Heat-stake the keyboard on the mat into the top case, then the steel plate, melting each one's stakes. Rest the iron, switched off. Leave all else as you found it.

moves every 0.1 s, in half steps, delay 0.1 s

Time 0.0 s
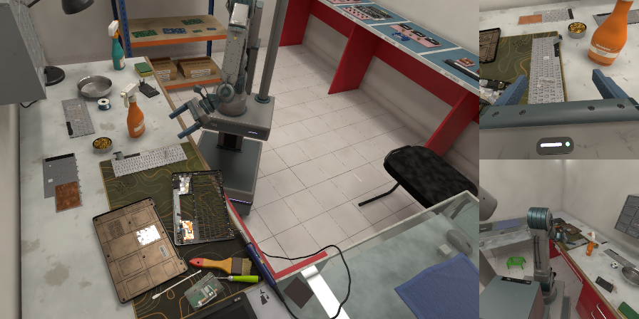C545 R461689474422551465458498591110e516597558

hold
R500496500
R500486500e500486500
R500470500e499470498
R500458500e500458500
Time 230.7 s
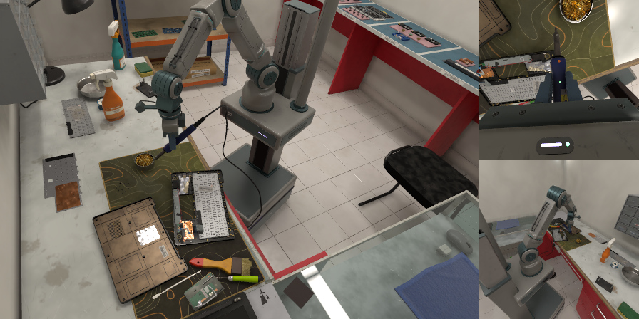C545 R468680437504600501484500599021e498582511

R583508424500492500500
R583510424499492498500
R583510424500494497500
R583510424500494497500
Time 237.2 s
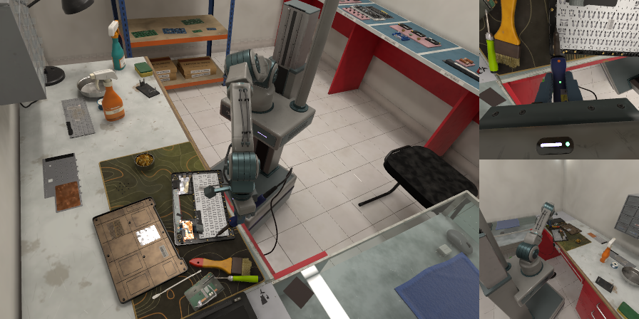C545 R525694380507600503467500594021e518614464

hold
hold
hold
R501494502
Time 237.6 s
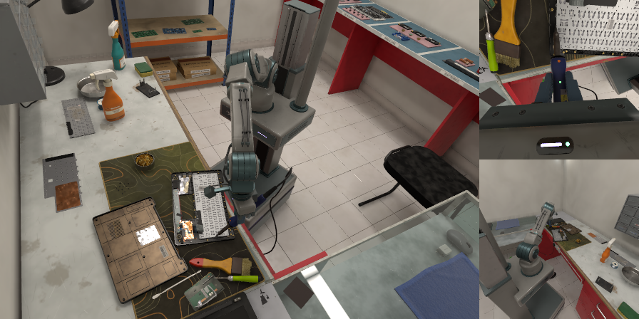C545 R525694380507600503467500594021e518614465

R504490502
R521490506
R540496511
R550500513
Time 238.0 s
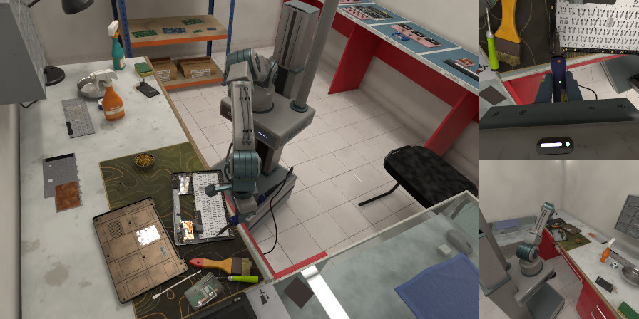C545 R527693381508600503467500594021e518613465

R549500512
R529502507
R510506502
R500506500
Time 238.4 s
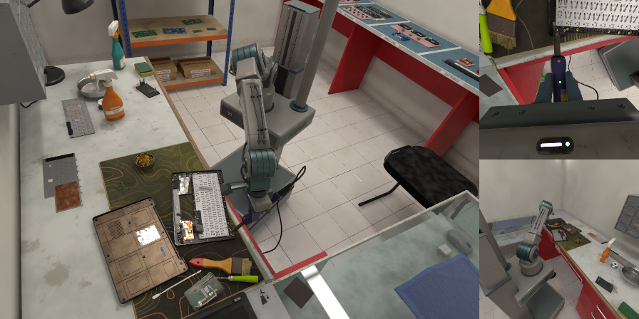C545 R536693383507600503467500594021e522610466

R501504502
hold
R498500501
hold
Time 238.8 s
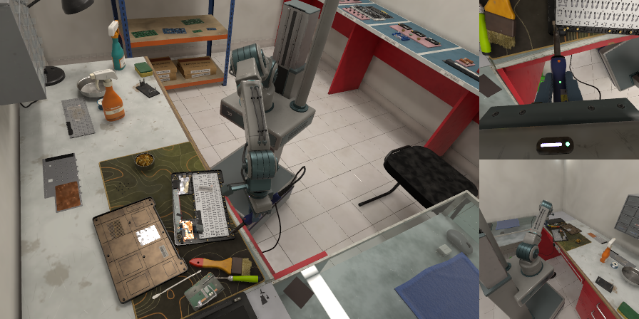C545 R537694383507600503467500594021e522610466

hold
hold
hold
hold
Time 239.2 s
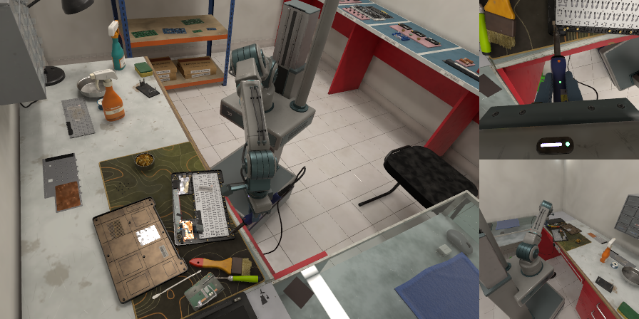C545 R536694383508600503467500594021e522610466

hold
hold
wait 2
R500496500
R493492498
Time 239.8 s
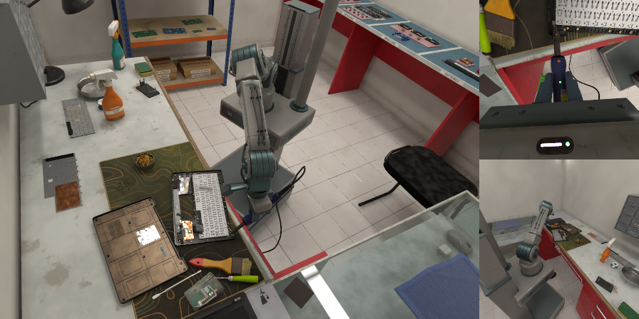C545 R536694383508600503467500594021e522610466

R471490493
R446492488
R432498483
R436502485
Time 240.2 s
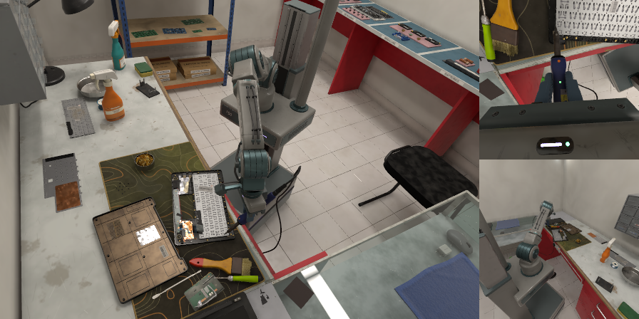C545 R530693381508600503467500594021e520612465

R461504491
R487502497
R500502500
R501504502
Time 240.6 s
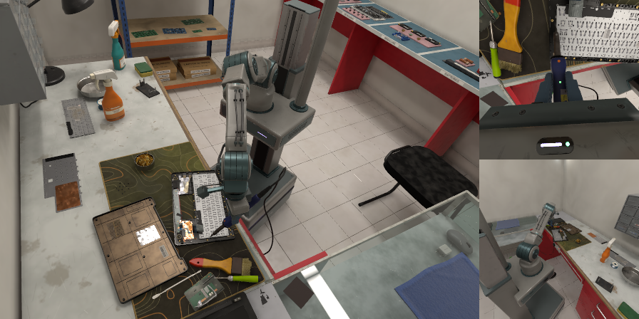C545 R521694379508600503467500594021e516616464

hold
hold
hold
hold
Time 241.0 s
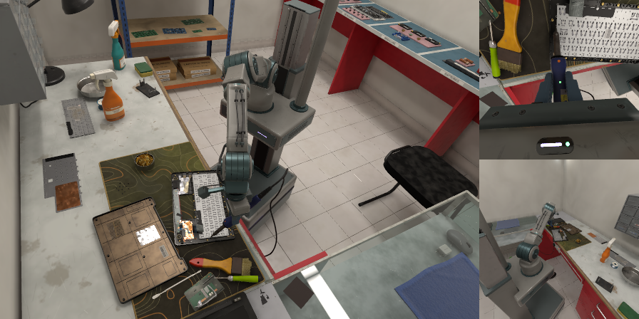C545 R521694379507600503467500594021e517615464

hold
hold
hold
hold
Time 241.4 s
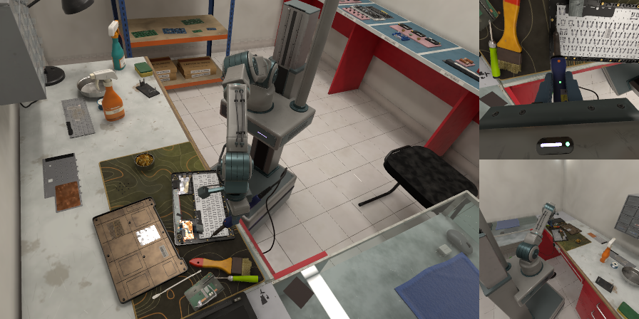C545 R521694379508600503467500594021e517616464

hold
hold
hold
hold
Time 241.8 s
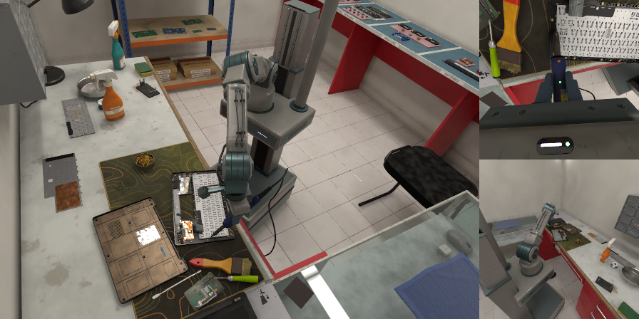C545 R521694379508600503467500594021e517616464

hold
hold
hold
hold
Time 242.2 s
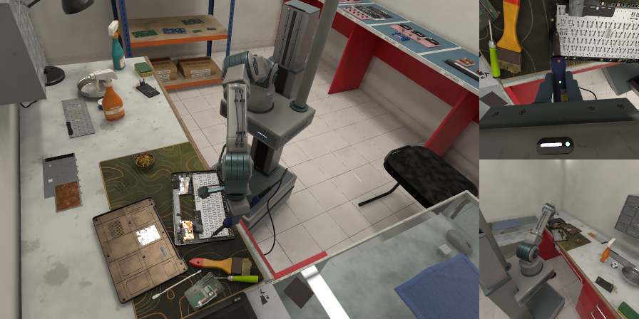C545 R521694379508600503467500594021e517616464

hold
R500502503
hold
hold
R500500500
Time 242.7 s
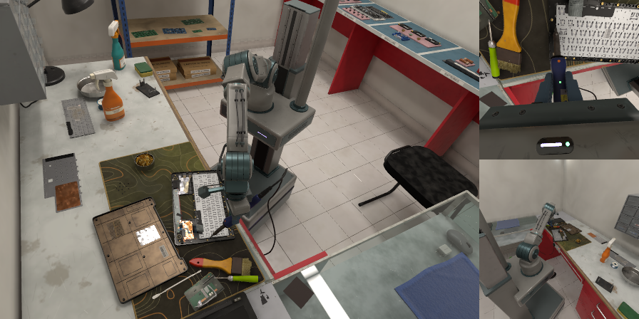C545 R521694379507600503467500594021e516615464

hold
hold
R500494500
R500490500
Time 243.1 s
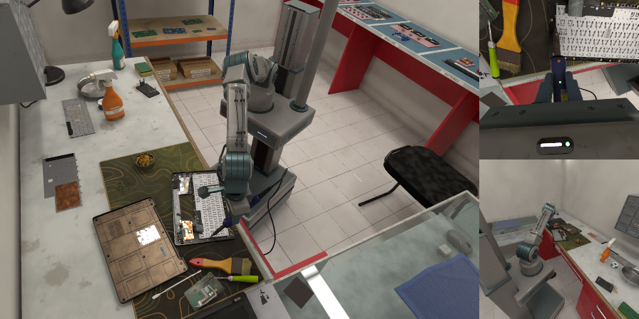C545 R521694379507600503467500594021e517615464

R485492497
R473496496
R479502497
R493502498
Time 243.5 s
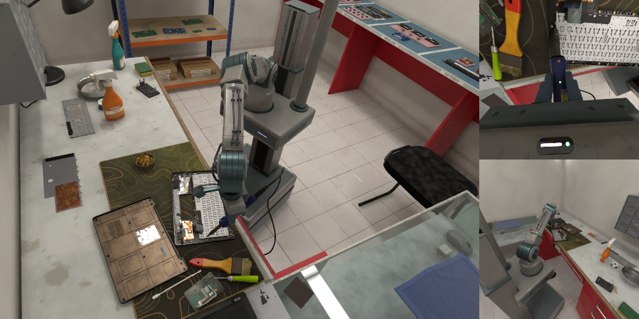C545 R518693379508600503467500594021e516616464

R500502500
R500502500
hold
hold
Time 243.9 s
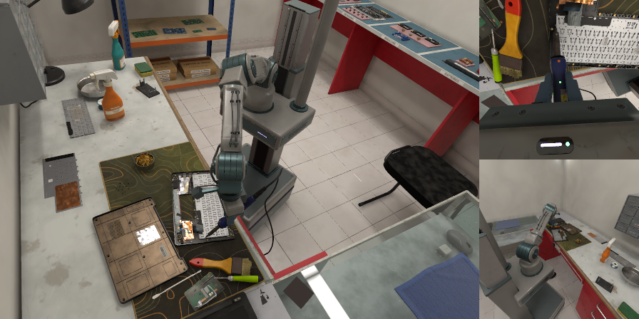C545 R518694378508600503467500594021e515617464

hold
R501500502
hold
hold
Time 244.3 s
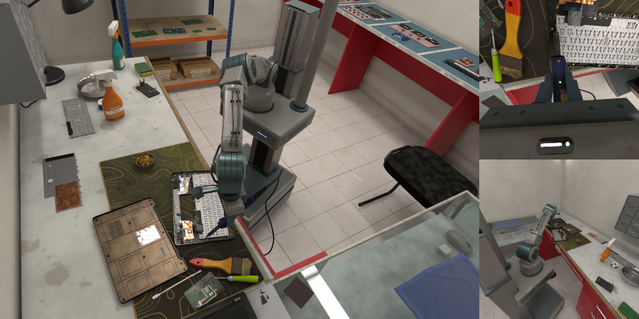C545 R518694379507600503467500594021e515617464

R498500501
hold
hold
R500500500
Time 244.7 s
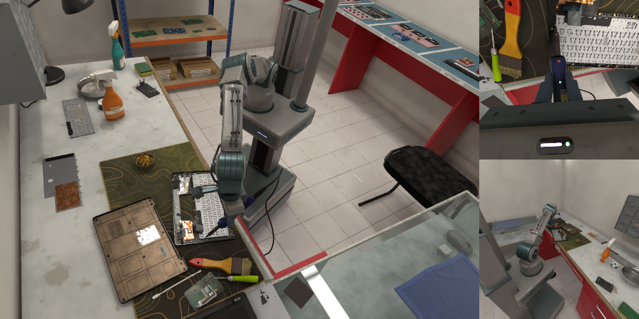C545 R518694379508600503467500594021e515617464

hold
hold
hold
hold
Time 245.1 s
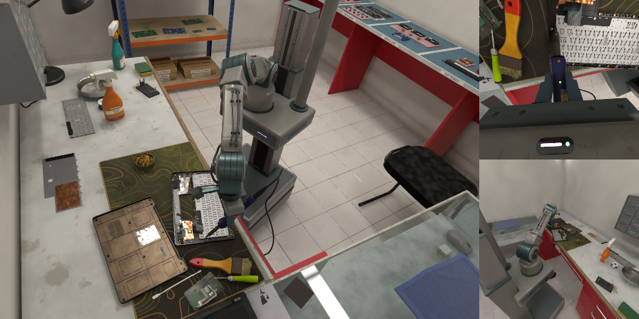C545 R518694379507600503467500594021e515617464

R500500500
hold
hold
hold
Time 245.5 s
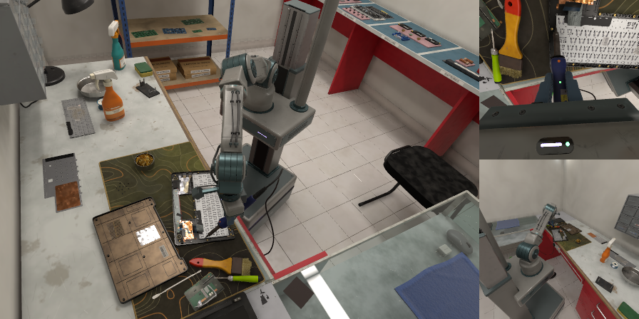C545 R518694379507600503467500594021e515617464

hold
hold
R501500502
hold
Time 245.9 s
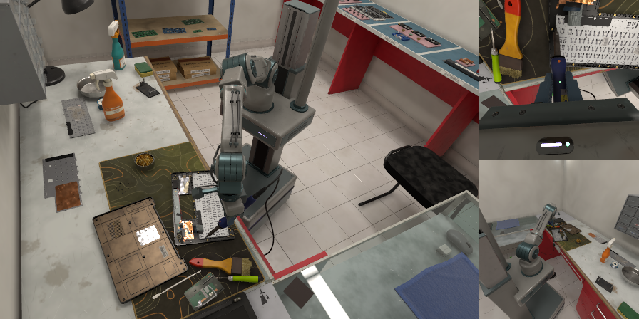C545 R518694379507600503467500594021e515617464

hold
R500494500
R497490500
R483492498
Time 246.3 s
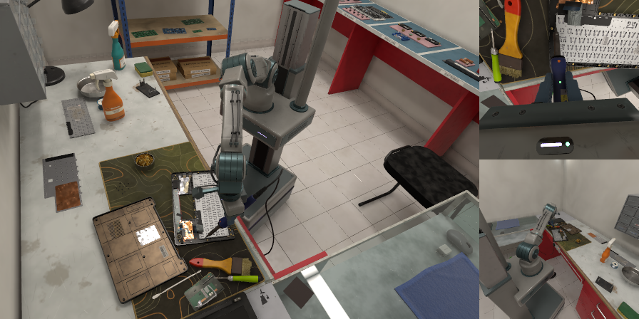C545 R518693379508600503467500594021e515617464

R469496497
R475502498
hold
R500504500
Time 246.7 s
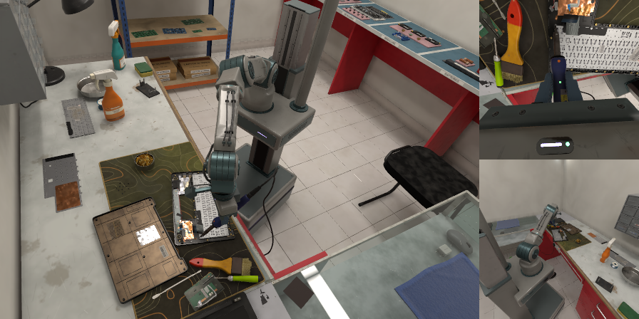C545 R513694378508600503467500594021e514619463

hold
hold
hold
hold
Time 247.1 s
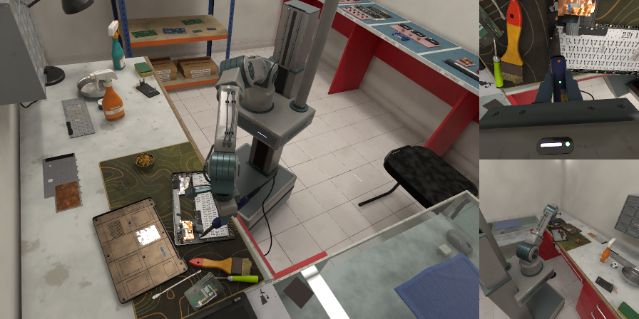C545 R513694378508600503467500594021e514619463

hold
hold
R501500502
hold
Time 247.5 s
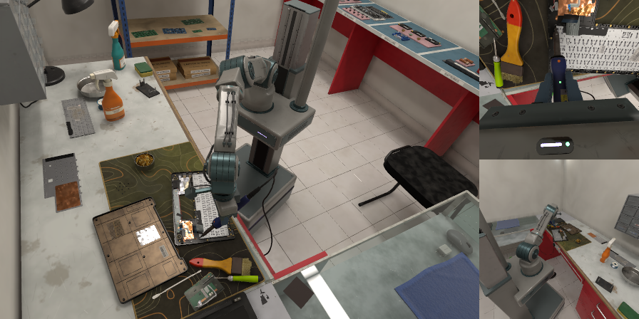C545 R513694378508600503467500594021e514619463

hold
hold
hold
R500500500
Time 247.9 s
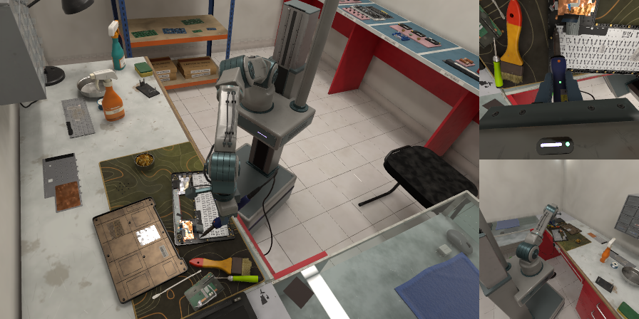C545 R513694378508600503467500594021e514619463

hold
hold
hold
R498500501
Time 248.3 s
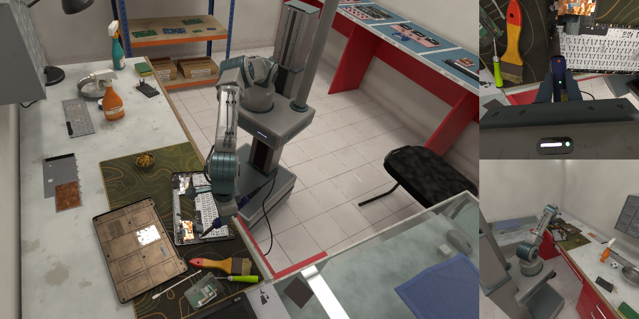C545 R513694378508600503467500594021e514619463

hold
hold
hold
hold
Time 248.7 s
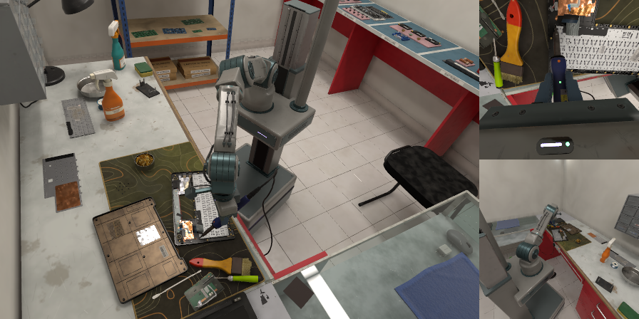C545 R513694378508600503467500594021e514619463

hold
R500500500
hold
hold
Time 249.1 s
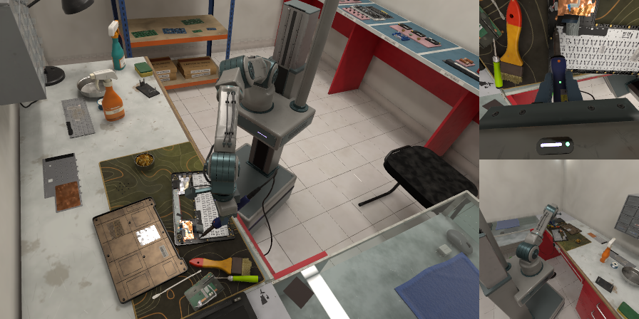C545 R513694378507600503467500594021e514619463

hold
hold
hold
hold
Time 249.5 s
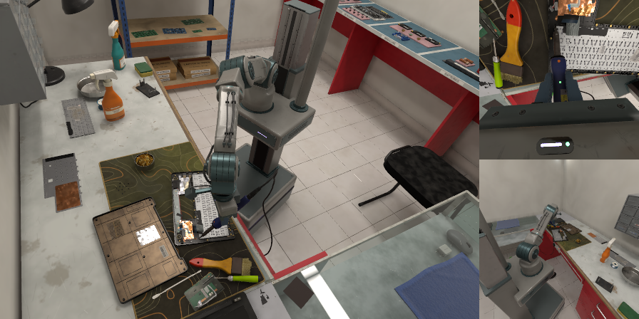C545 R513694378508600503467500594021e514619463

hold
R501500502
hold
R500494500
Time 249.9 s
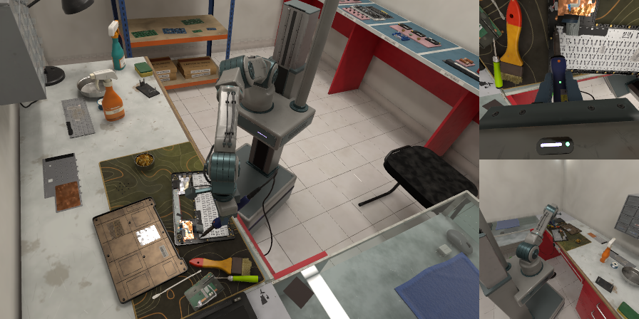C545 R513694378507600503467500594021e514619463

R503490503
R516486516
R525484531
R518486544
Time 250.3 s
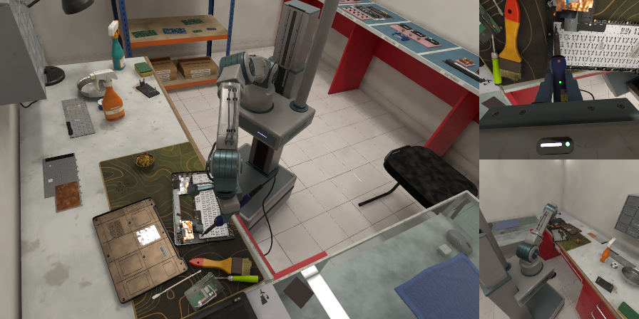C545 R516692381508600503467500594021e514613466

R502494553
R482500554
R469504551
R466506538
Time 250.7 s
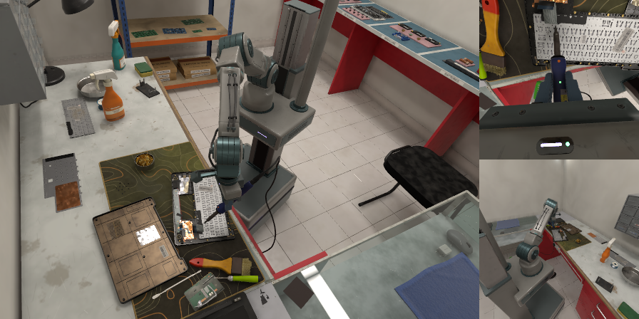C545 R514692392508600503467500594021e510604475

R472508526
R485508513
R495504504
R498504501
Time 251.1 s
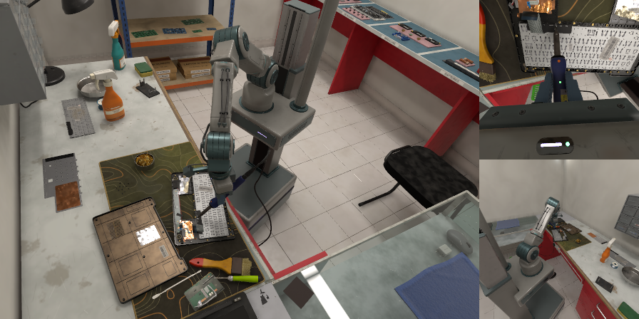C545 R510693396508600503467500594021e507602477

hold
hold
R500500500
hold
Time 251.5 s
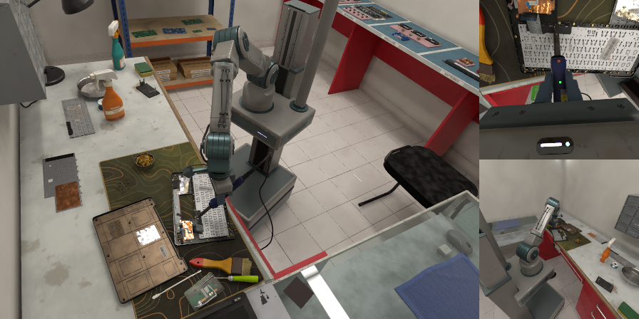C545 R509694396508600503467500594021e507602477

hold
hold
hold
hold
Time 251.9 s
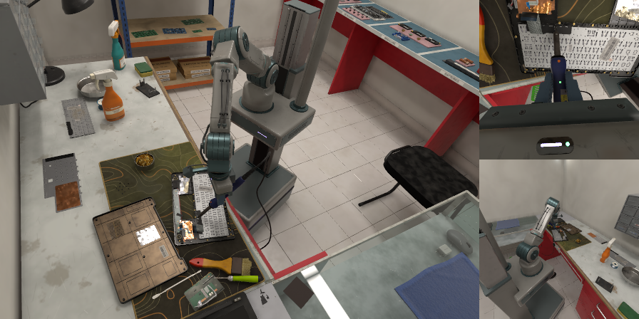C545 R509694396508600503467500594021e507602477

hold
R502500499
hold
hold
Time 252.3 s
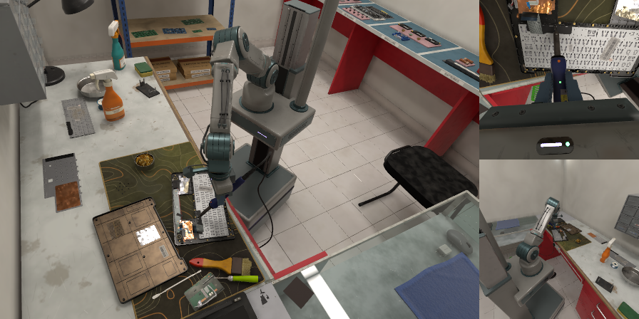C545 R510694396508600503467500594021e507603477

R500500500
hold
hold
R500500500
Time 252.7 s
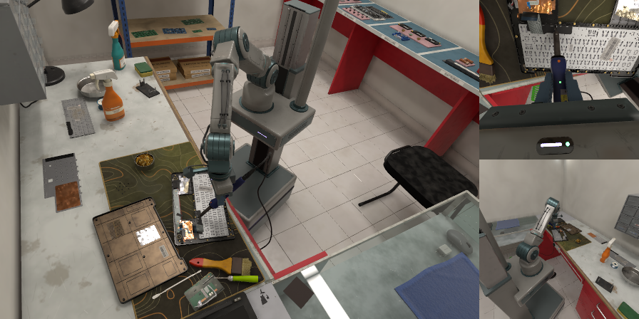C545 R510694396508600503467500594021e508603477

hold
hold
hold
hold
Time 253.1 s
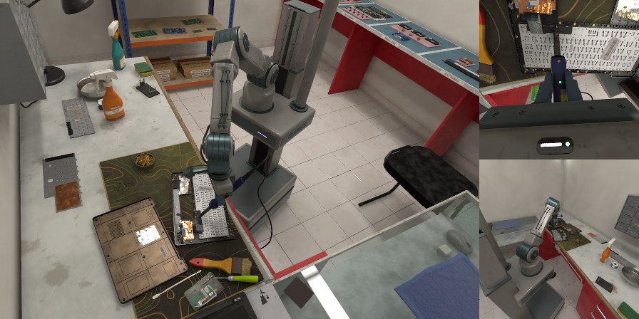C545 R510694395508600503467500594021e508603477

hold
hold
hold
hold
